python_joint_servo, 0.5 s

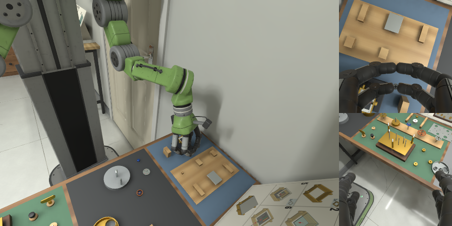R joints 86 -33 58 79 108 -153 54, 256 -445 139, 61 28 -74, 46 -89 5, 126, tips 18 -74 147, 18 74 147, -18 74 147, -18 -74 147. L joints 0 -6 28 82 28 -98 132, 558 202 58, 37 3 -93, 20 -98 5, 0, tips 18 7 130, 18 -6 130, -18 -9 131, -18 11 131. Torso joints 826. Base. Camera 769 -153 527, -54 58 -61, 66 74 12
right.servo_j([1.508, -0.570, 1.008, 1.383, 1.886, -2.665, 0.949])
right.gripper.move(0.126)
right.move_thumb(0.018, -0.074, 0.147)
right.move_index(0.018, 0.074, 0.147)
right.move_middle(-0.018, 0.074, 0.147)
right.move_ring(-0.018, -0.074, 0.147)
left.servo_j([-0.004, -0.105, 0.486, 1.432, 0.497, -1.717, 2.311])
left.gripper.move(0.000)
left.move_thumb(0.018, 0.007, 0.130)
left.move_index(0.018, -0.006, 0.130)
left.move_middle(-0.018, -0.009, 0.131)
left.move_ring(-0.018, 0.011, 0.131)
torso.move(0.826)
base.move(0.000, 0.000, 0.000)

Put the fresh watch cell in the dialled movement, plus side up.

left.servo_j([0.052, -0.152, 0.574, 1.405, 0.526, -1.945, 2.689])
left.move_thumb(0.018, 0.006, 0.129)
left.move_index(0.018, -0.005, 0.129)
left.move_middle(-0.018, -0.005, 0.128)
left.move_ring(-0.018, 0.006, 0.128)
